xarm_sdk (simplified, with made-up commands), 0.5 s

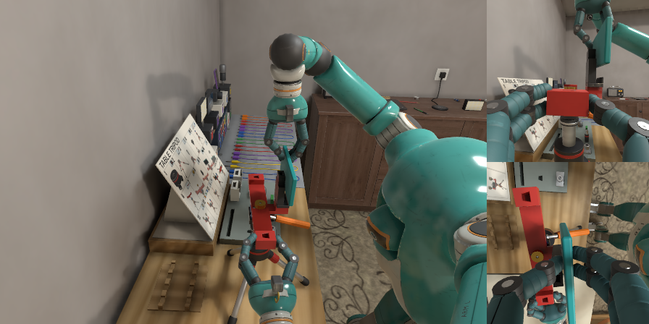R 399 -43 401, -7 -2 -100, -99 -10 7, 4, tips 0 -11 145, 12 10 146, -12 10 146. L 441 127 276, 15 -93 34, -98 -18 -4, 35, tips 0 27 145, 12 -26 146, -12 -25 146. Base. Camera 453 655 747, 6 -88 -47, -100 -8 1
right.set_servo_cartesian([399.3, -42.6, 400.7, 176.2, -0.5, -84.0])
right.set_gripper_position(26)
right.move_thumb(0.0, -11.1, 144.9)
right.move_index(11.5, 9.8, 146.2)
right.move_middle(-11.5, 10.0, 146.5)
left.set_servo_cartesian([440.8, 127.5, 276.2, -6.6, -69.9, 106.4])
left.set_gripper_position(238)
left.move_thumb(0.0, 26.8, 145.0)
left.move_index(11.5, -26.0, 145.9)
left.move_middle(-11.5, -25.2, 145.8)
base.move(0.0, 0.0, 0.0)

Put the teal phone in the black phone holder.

right.set_servo_cartesian([399.8, -42.7, 389.5, 177.2, 0.1, -84.1])
right.set_gripper_position(0)
right.move_thumb(0.0, 13.2, 130.6)
right.move_index(11.5, -9.4, 136.6)
right.move_middle(-11.5, -9.4, 136.6)
left.set_servo_cartesian([441.0, 127.3, 276.1, -7.0, -69.9, 106.9])
left.set_gripper_position(140)
left.move_thumb(0.0, -8.1, 130.0)
left.move_index(11.5, 3.3, 134.2)
left.move_middle(-11.5, 2.9, 134.7)
base.move(0.0, -0.1, 0.0)
